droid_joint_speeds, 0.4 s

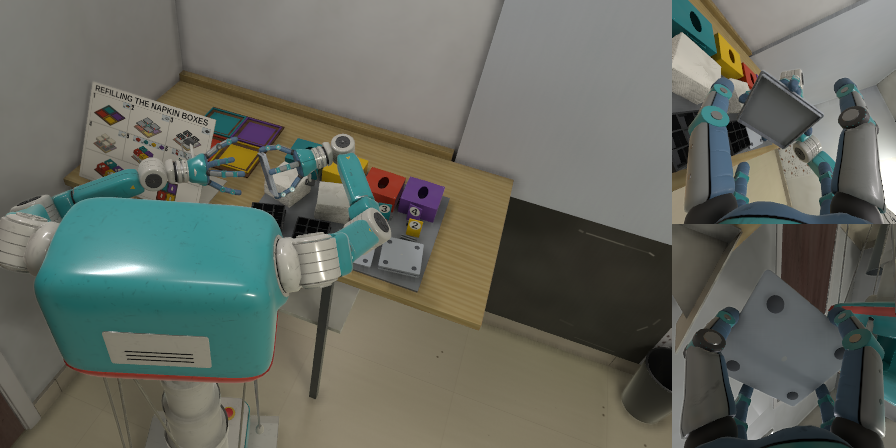R joints 48 36 -24 65 -52 96 53, 485 -158 1040, -35 92 -18, -73 -15 67, 119, tips 0 -67 124, 66 0 123, 0 66 123, -64 0 124. L joints 48 32 -50 106 -111 17 13, 470 -66 1063, 31 -95 -5, 39 9 92, 126, tips 0 73 123, 73 0 123, 0 -73 123, -73 0 123. Torso joints 467. Base. Camera -695 -247 2023, 71 -7 -70, 0 -100 9

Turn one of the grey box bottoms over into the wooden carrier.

[0.03, -0.24, 0.05, -0.18, 0.18, -0.07, -0.05, 0.17, 0.000, 0.000, 0.000, 0.000, 0.000, 0.000, -0.003, 0.001, -0.001, 0.000, 0.000, 0.000, -0.07, -0.04, -0.01, -0.02, -0.01, -0.12, -0.04, 0.00, 0.000, 0.000, 0.000, 0.000, 0.000, 0.000, 0.000, 0.000, 0.000, 0.000, 0.000, 0.000, 0.000, 0.000, 0.000, 0.000]
